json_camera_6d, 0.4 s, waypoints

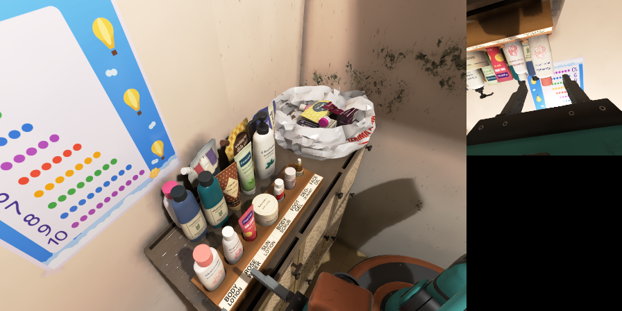R 18 240 424, -73 -32 61, -65 62 -45, 70. Camera 601, -13 -70 -71
{"arm": {"position": [0.018, 0.240, 0.424], "rotation": [0.228, 0.720, 0.656, -0.645, 0.616, -0.452], "gripper": 0.070}}

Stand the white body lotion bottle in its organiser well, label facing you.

{"done": true}
